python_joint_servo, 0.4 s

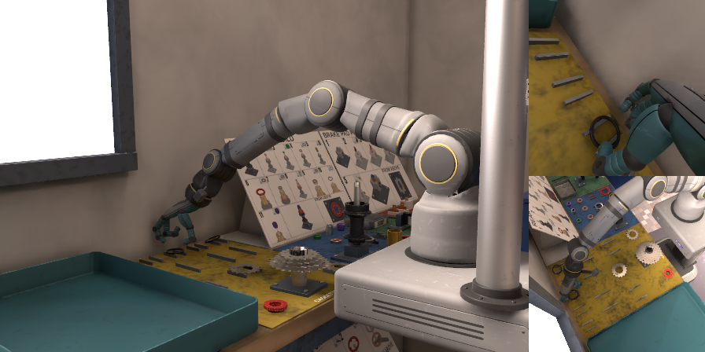R joints 6 62 14 60 13 26 -32, 679 81 828, -4 10 -99, 94 34 0, 30, tips 13 10 91, 13 69 91, 5 37 63. Torso joints 531. Camera -255 859 1147, 64 -76 -13, -77 -64 -1
arm.servo_j([0.108, 1.090, 0.249, 1.042, 0.234, 0.458, -0.552])
arm.gripper.move(0.030)
arm.move_thumb(0.013, 0.010, 0.091)
arm.move_index(0.013, 0.069, 0.091)
arm.move_middle(0.005, 0.037, 0.063)
torso.move(0.531)

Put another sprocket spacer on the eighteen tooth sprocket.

arm.servo_j([0.111, 1.139, 0.256, 1.019, 0.233, 0.437, -0.568])
arm.move_thumb(0.012, 0.010, 0.091)
arm.move_index(0.013, 0.069, 0.092)
arm.move_middle(0.005, 0.037, 0.062)
